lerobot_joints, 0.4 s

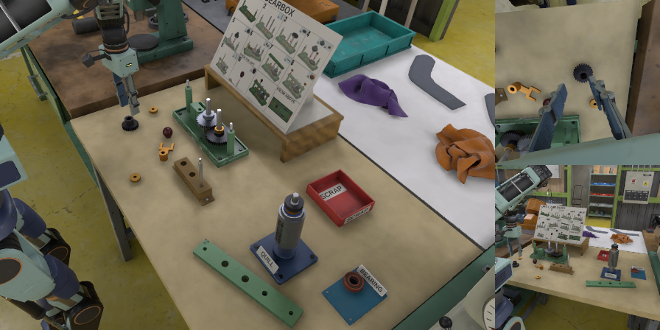R joints -147 -58 -117 118 -70 55 65, 441 111 97, 0 -1 -100, -9 100 -1, 47. Torso joints 441. Base. Camera 65 -837 826, 48 52 -71, 76 -64 5
{"j1.pos": -146.7, "j2.pos": -58.1, "j3.pos": -117.1, "j4.pos": 117.7, "j5.pos": -69.6, "j6.pos": 54.6, "j7.pos": 64.6, "grip.pos": 34, "t1.pos": 441.2, "forward.pos": 0.0, "left.pos": 0.0, "turn_left.pos": 0.0}

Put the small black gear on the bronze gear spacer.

{"j1.pos": -149.0, "j2.pos": -59.6, "j3.pos": -118.5, "j4.pos": 117.7, "j5.pos": -71.5, "j6.pos": 53.1, "j7.pos": 67.1, "grip.pos": 34, "t1.pos": 441.2, "forward.pos": 0.0, "left.pos": 0.0, "turn_left.pos": 0.0}
